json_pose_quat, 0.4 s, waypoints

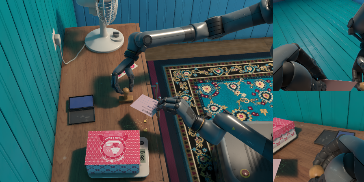R 715 -58 668, -22 63 -74, 95 31 -2, 23, tips 17 27 124, 25 67 124, 6 67 124, -14 61 121. L 571 71 718, 88 -36 -29, -24 19 -95, 0, tips 17 -39 123, 24 -52 125, 6 -51 124, -13 -49 121. Camera 660 836 1616, 1 -68 -73, -100 0 -1
{"right": {"position": [0.715, -0.058, 0.668], "rotation": [0.294, -0.552, -0.753, -0.205], "gripper": 0.023, "thumb": [0.017, 0.027, 0.124], "index": [0.025, 0.067, 0.124], "middle": [0.006, 0.067, 0.124], "ring": [-0.014, 0.061, 0.121]}, "left": {"position": [0.571, 0.071, 0.718], "rotation": [0.352, -0.419, 0.686, -0.479], "gripper": 0.000, "thumb": [0.017, -0.039, 0.123], "index": [0.024, -0.052, 0.125], "middle": [0.006, -0.051, 0.124], "ring": [-0.013, -0.049, 0.121]}}

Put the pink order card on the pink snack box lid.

{"right": {"rotation": [0.293, -0.552, -0.753, -0.205], "gripper": 0.008, "thumb": [0.018, 0.039, 0.120], "index": [0.025, 0.060, 0.123], "middle": [0.006, 0.063, 0.123]}, "left": {"position": [0.602, 0.132, 0.745], "rotation": [0.412, -0.527, 0.620, -0.410], "thumb": [0.018, -0.047, 0.120], "index": [0.023, -0.046, 0.123], "middle": [0.006, -0.050, 0.123], "ring": [-0.013, -0.048, 0.121]}}
